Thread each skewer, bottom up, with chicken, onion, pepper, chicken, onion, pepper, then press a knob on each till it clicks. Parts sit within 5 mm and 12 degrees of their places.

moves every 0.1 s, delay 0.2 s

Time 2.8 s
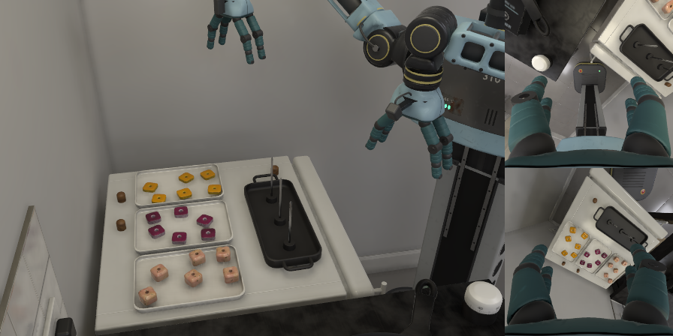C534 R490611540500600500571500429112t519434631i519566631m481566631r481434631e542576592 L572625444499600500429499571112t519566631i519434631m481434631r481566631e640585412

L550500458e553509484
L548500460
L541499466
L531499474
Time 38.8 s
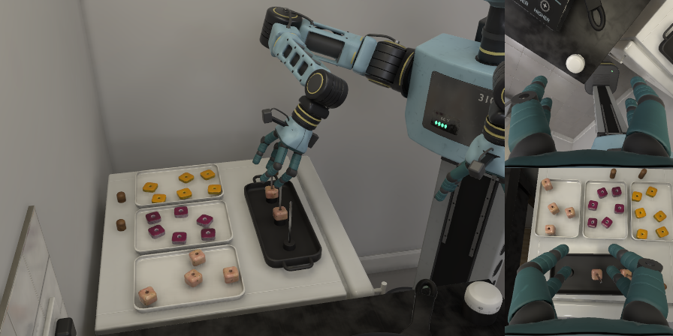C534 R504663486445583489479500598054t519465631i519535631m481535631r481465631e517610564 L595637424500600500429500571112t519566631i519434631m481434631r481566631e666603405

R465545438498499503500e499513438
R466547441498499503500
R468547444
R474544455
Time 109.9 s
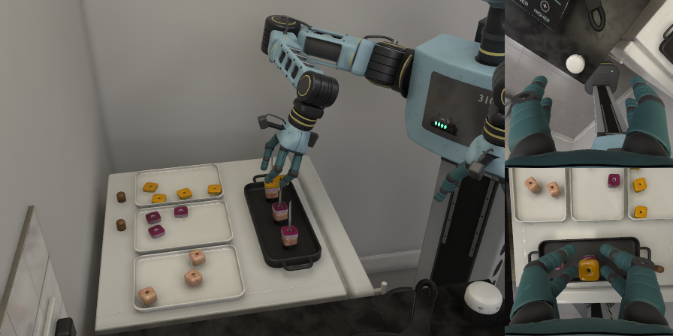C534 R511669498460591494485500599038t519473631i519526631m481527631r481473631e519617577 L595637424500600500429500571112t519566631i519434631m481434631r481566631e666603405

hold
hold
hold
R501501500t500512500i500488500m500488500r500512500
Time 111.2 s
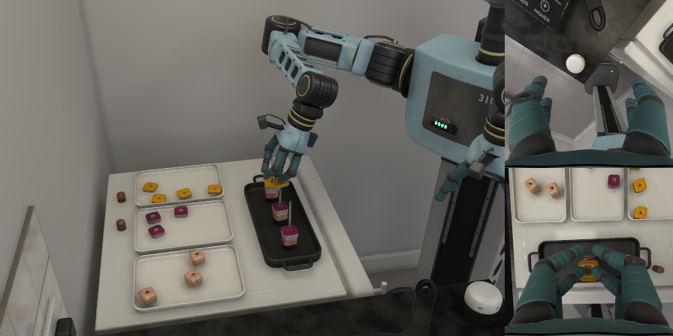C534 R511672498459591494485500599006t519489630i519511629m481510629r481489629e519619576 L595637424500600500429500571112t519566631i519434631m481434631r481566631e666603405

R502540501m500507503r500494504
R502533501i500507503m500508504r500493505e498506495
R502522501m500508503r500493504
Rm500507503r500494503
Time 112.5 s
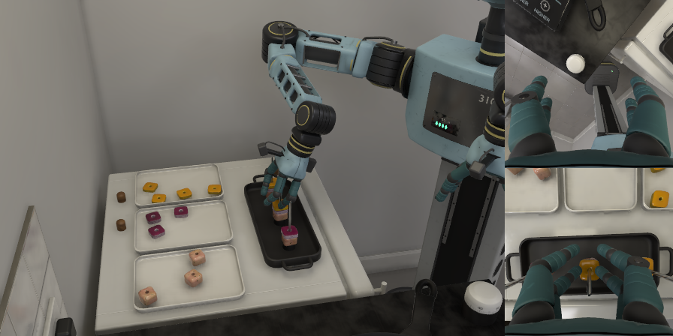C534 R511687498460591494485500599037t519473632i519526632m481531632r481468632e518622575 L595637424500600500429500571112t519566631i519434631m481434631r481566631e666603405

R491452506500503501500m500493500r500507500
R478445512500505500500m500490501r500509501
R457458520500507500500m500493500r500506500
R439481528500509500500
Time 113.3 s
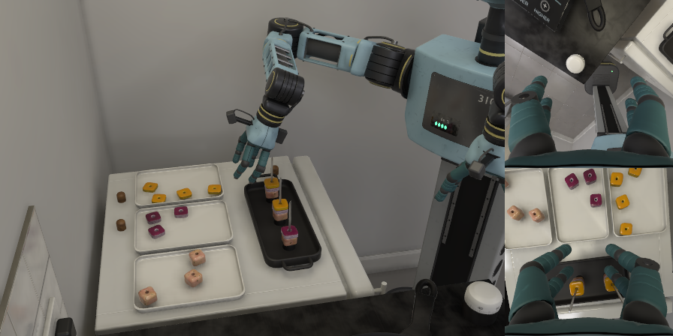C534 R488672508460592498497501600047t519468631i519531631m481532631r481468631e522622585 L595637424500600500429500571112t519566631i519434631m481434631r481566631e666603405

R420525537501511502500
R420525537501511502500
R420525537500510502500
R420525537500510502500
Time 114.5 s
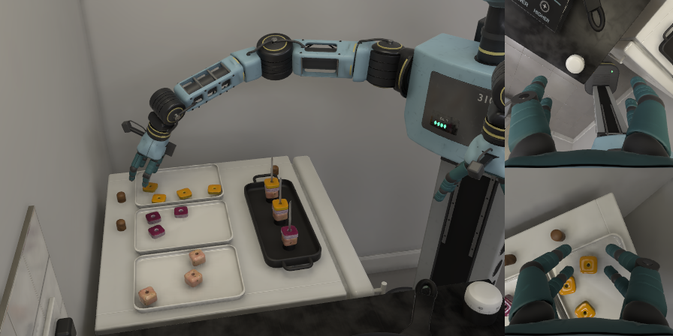C534 R427695537461592509523500597047t519468631i519531631m481532631r481468631e515628567 L595637424500600500429500571112t519566631i519434631m481434631r481566631e666603405

hold
hold
hold
hold
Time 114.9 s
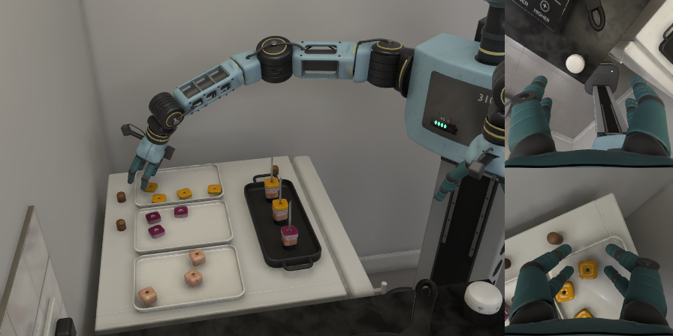C534 R426697537460591509523500597047t519468631i519531631m481532631r481468631e515629566 L595637424500600500429500571112t519566631i519434631m481434631r481566631e666603405

hold
hold
R502498500
R503498500
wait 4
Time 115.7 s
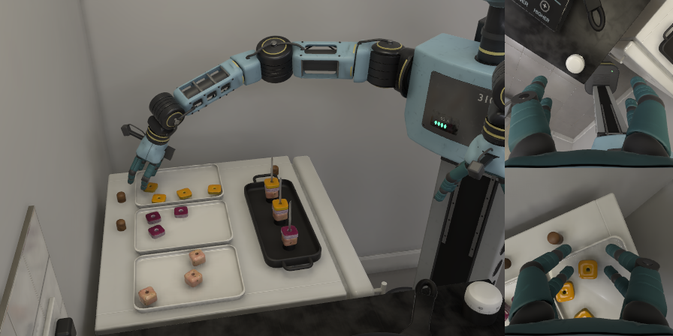C534 R426697537460591509523500597047t519468631i519531631m481532631r481468631e515629566 L595637424500600500429500571112t519566631i519434631m481434631r481566631e666603405

R503504499
R504510498501500500500
R504512498
R503511499
hold
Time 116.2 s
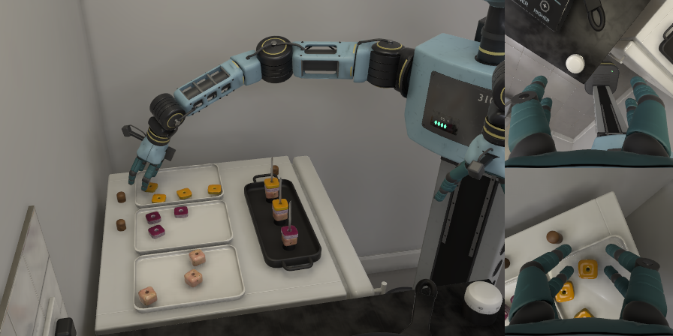C534 R427698537460591509523500597047t519468631i519531631m481532631r481468631e515630566 L595637424500600500429500571112t519566631i519434631m481434631r481566631e666603405

R502503500
hold
hold
hold
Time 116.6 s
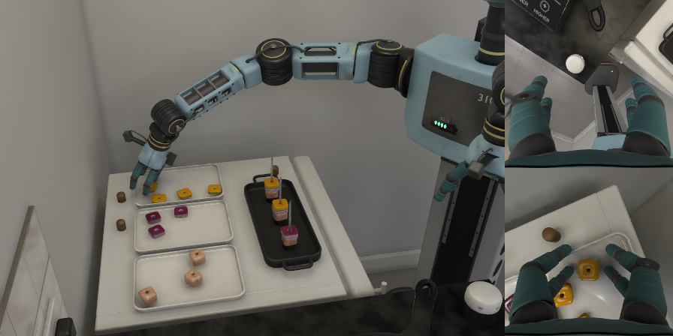C534 R427701536460591510523500597047t519468631i519531631m481532631r481468631e515630565 L595637424500600500429500571112t519566631i519434631m481434631r481566631e666603405

R501501500t500506500i500494500m500494500r500506500
R501502500t500512500i500488500m500488500r500512500
Rt500513500i500488500m500488500
Rt500506500i500494500m500489500r500512500
Rt500505500i500494500m500499500r500501500
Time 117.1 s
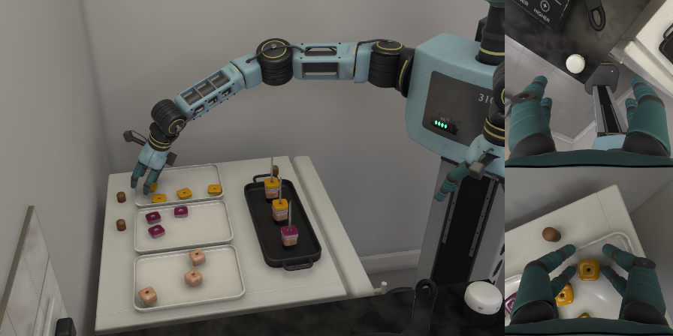C534 R427701536460591510523500597028t519479632i519522631m481524631r481475631e515630565 L595637424500600500429500571112t519566631i519434631m481434631r481566631e666603405

Rt500503498i500496498m500494498r500505498
Rt500506497i500491496m500489496r500511496
R501502500500500500500t500508497i500487495m500483495r500516495
R501500500t500506498m500484495
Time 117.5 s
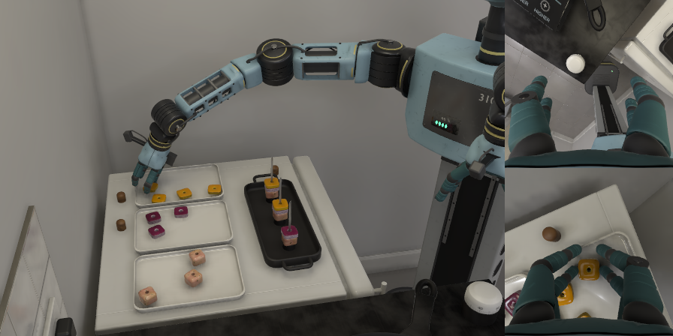C534 R427701536460591510523500597015t519484630i519516630m481523631r481477631e515630565 L595637424500600500429500571112t519566631i519434631m481434631r481566631e666603405

R503492499i500494498e499494501
R508481496500499500500e501489508
R523470486500498500500e504482518
R540464475500496500500
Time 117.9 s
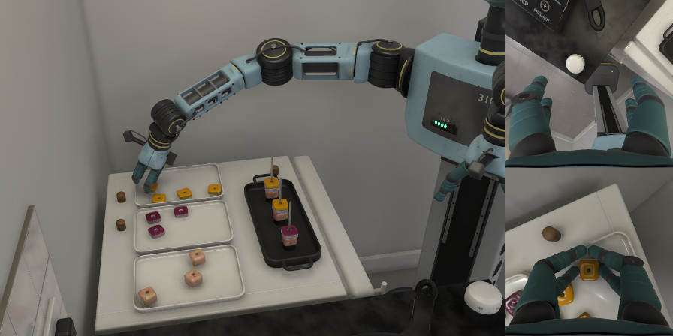C534 R427699536461591510523500597000t519490628i519506626m481522631r481478631e515629566 L594637424500600500429500571112t519566631i519434631m481434631r481566631e666603405

R555465465500494500500
R564468459500492500500
R568471457500491500500
R570473455500490499500
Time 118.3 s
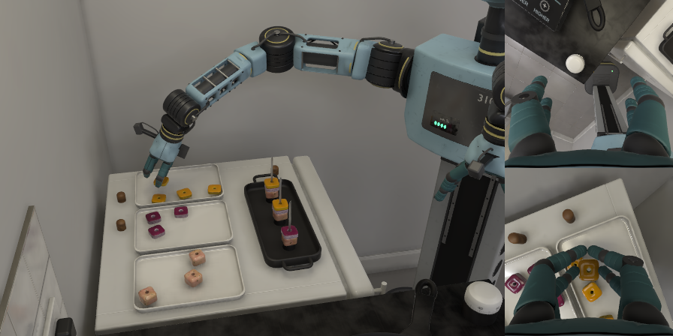C534 R441689527460591507518500598000t519490628i519506626m481522631r481478631e517624575 L595637424500600500429500571112t519566631i519434631m481434631r481566631e666603405

R570474455500490499500
R571474455500490499500
R571474455500489499500e498489492
R571474455500489499500e496488485
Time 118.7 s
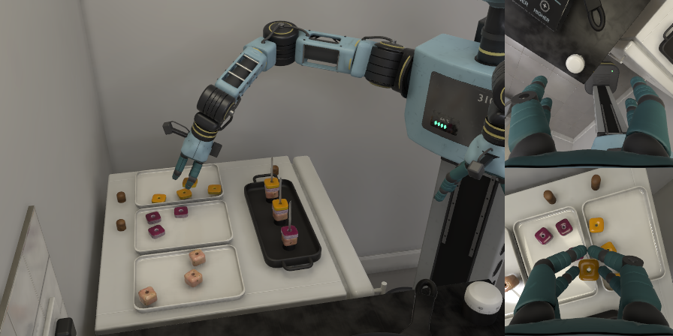C534 R462681512459591503507500600000t519490628i519506626m481522631r481478631e519622578 L595637424500600500429500571112t519566631i519434631m481434631r481566631e666603405

R571474455500489499500e495484480
R571475455500489499500
R571475455500490499500
R571475455500490499500
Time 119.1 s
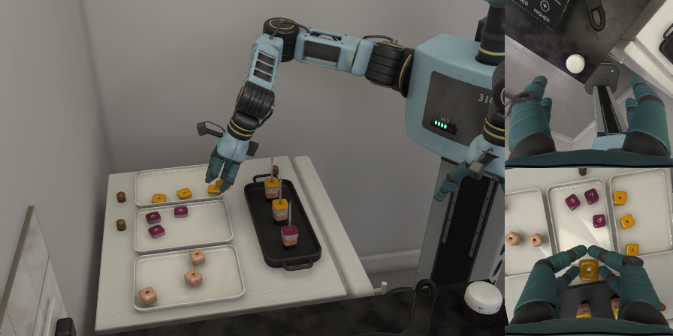C534 R483673498459591498496500600000t519490628i519506626m481522631r481478631e518618574 L595637424500600500429500571112t519566631i519434631m481434631r481566631e666603405

R570475455500491499500
R567477457500492500500e498479453
R558483464500494500500e500481456
R547490472500495499500e502485463
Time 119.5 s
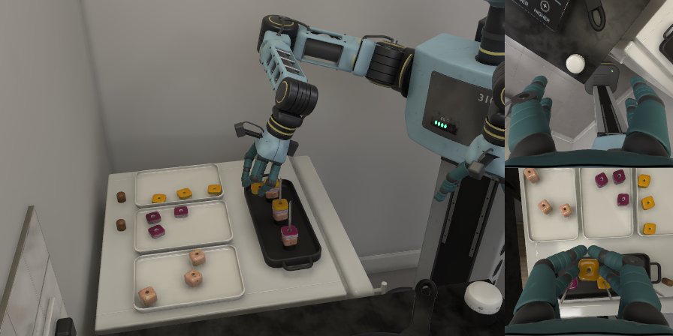C534 R504666483459591494486500599000t519490628i519506626m481522631r481478631e516613562 L595637424500600500429500571112t519566631i519434631m481434631r481566631e666603405

R531499482500497499500
R517504491
R507505497
hold
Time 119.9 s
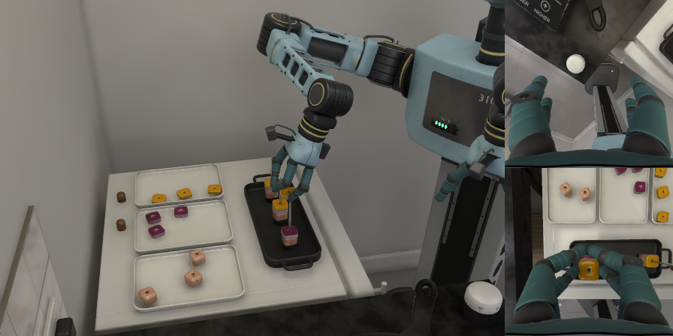C534 R515664475460591493482500598000t519490628i519506626m481522631r481478631e516609553 L595637424500600500429500571112t519566631i519434631m481434631r481566631e666603405

hold
hold
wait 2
R500500501
hold
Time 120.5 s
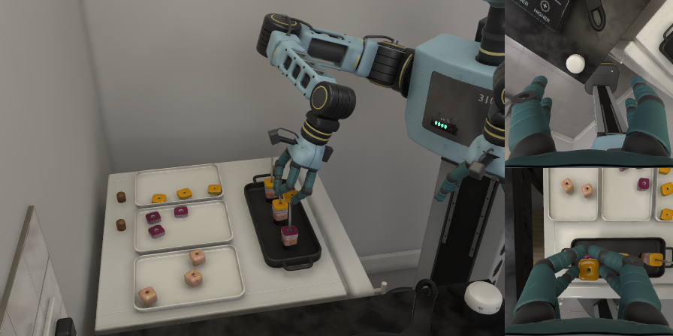C534 R516665475460591493482500598000t519490628i519506626m481522631r481478631e516609552 L595637424500600500429500571112t519566631i519434631m481434631r481566631e666603405

hold
R500500501
R499502502500497500500
R499504502500495500500
R499507503
R500510502
R500511501
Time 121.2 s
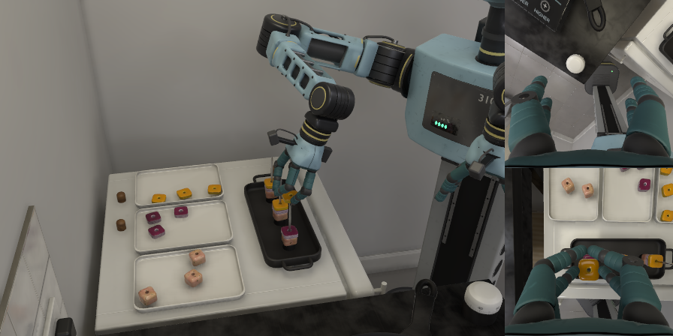C534 R515666476460591492479500598000t519490628i519506626m481522631r481478631e516610554 L595637424500600500429500571112t519566631i519434631m481434631r481566631e666603405

R501511501
R501510501
R501510501
hold
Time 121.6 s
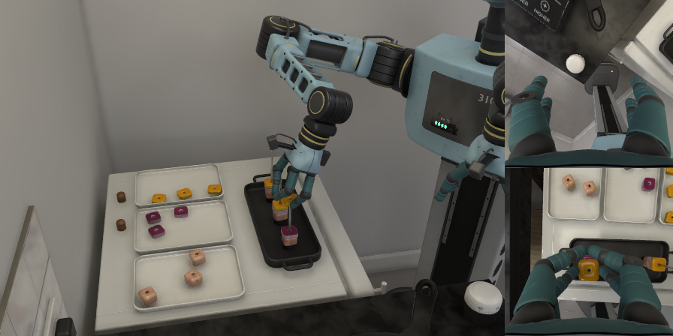C534 R515669476460591491478500597000t519490628i519506626m481522631r481478631e516611554 L595637424500600500429500571112t519566631i519434631m481434631r481566631e666603405

hold
hold
hold
R500502501
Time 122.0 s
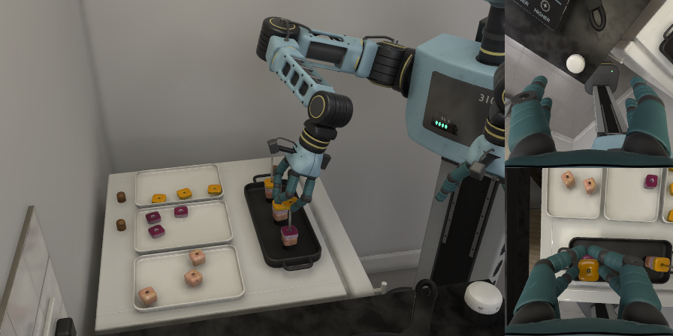C534 R515671476461591491478500597000t519490628i519506626m481522630r481478631e515612553 L595637424500600500429500571112t519566631i519434631m481434631r481566631e666603405

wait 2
R500500501t500495501i500505501m500490497r500510497
R500498501t500488503i500515504m500499500r500501500
R499495501t500483503i500520504m500506500r500495500
R499492501i500517503m500506500r500495500
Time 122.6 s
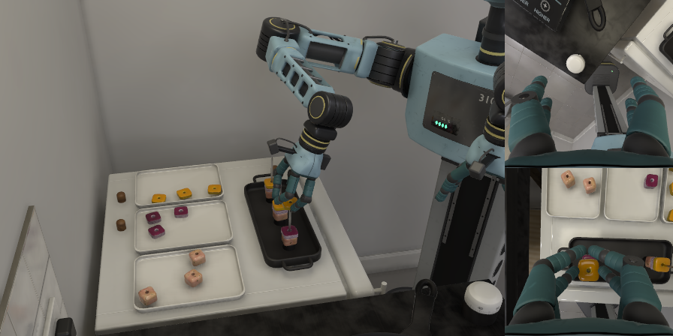C534 R515671476461592491478500597010t519485629i519511628m481522631r481477631e515612553 L595637424500600500429500571112t519566631i519434631m481434631r481566631e666603405

R498488500m500506500r500495500
R499487500m500503500r500498500
R500490500
hold
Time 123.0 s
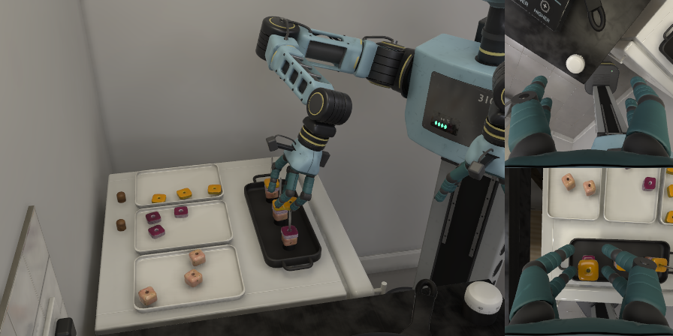C534 R515668476461591491478500597038t519473631i519527631m481528631r481472631e516611554 L595637424500600500429500571112t519566631i519434631m481434631r481566631e666603405

hold
hold
hold
R501500501t500512500i500489500m500489500r500511500
R501501501
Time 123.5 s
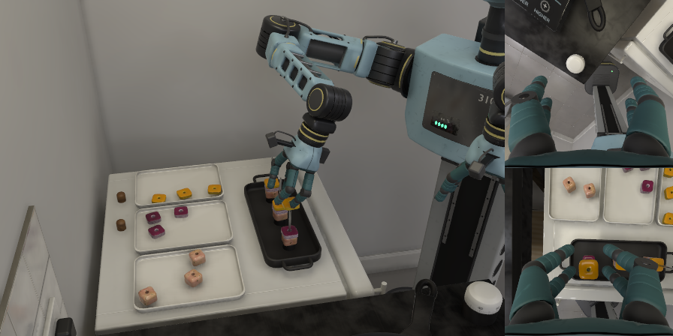C534 R515667475461591491478500597039t519472631i519527631m481528631r481472631e516611554 L595637424500600500429500571112t519566631i519434631m481434631r481566631e666603405

R500503501t500511500i500489500m500489500r500511500
R500505501i500496500m500496500r500504500
R500509501t500503500i500496500m500496500r500504500
R501514501i500499500m500499500r500501500
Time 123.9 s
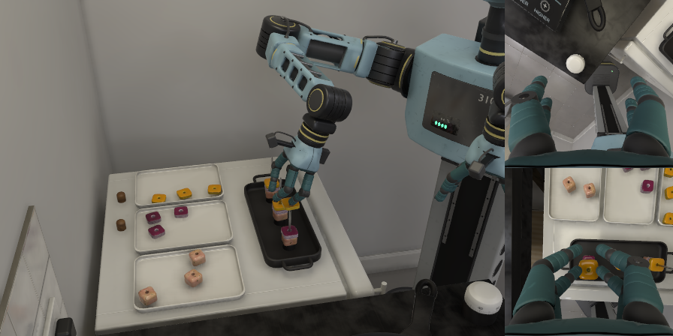C534 R515667475460591491478500597015t519485631i519516631m481517631r481483631e516611554 L595637424500600500429500571112t519566631i519434631m481434631r481566631e666603405

R501524501t500505498i500493498m500494498r500507498
R501535501t500508497i500489496m500489496r500511496
R501543501t500508497i500488496m500488496r500513496
R501546501i500492497m500488496r500509497e497515494
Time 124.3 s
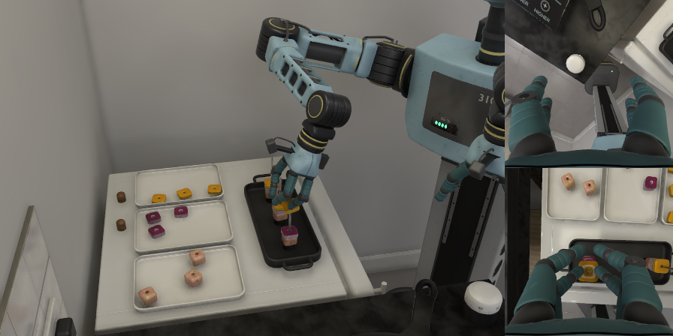C534 R514673476460591491478500598004t519490630i519510629m481515630r481488629e515613553 L595637424500600500429500571112t519566631i519434631m481434631r481566631e666603405

R501541501t500493502i500507503m500499501r500495503e498511494
R502533501m500498501e499509493
R502522501r500493504e499507496
R502513501t500498501i500503501m500498501r500493503
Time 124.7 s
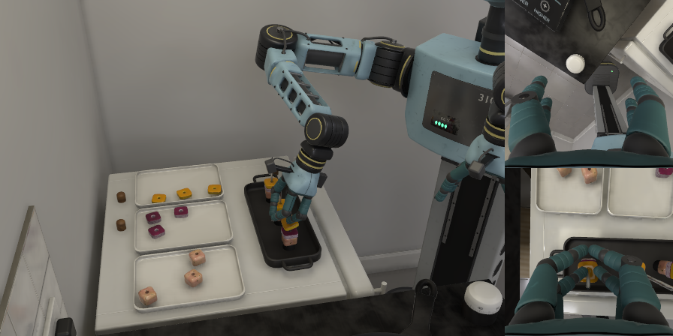C534 R514685476460591491478500597006t519488630i519511630m481515631r481490629e514617551 L595637424500600500429500571112t519566631i519434631m481434631r481566631e666603405

Rr500493504
Rm500497500
Rr500492504
hold
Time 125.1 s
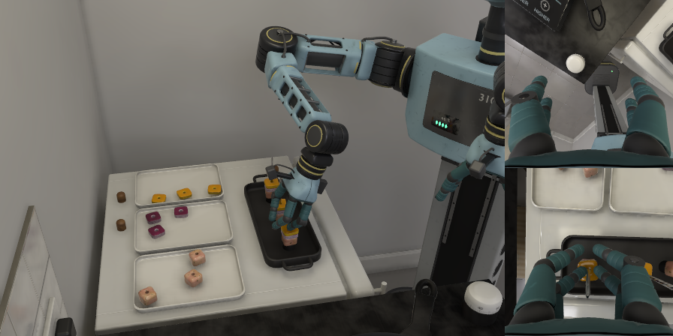C534 R515686476460591491478500597011t519486631i519513631m481515632r481489630e514617551 L595637424500600500429500571112t519566631i519434631m481434631r481566631e666603405

R500505501t500494500i500506500m500503499r500484503
R500502501t500482500i500518500m500517499r500469502
R500497501t500480500i500521500m500524499r500461500
R500486500500499501500m500522499r500460499
R499472499500498501500m500509500r500487499
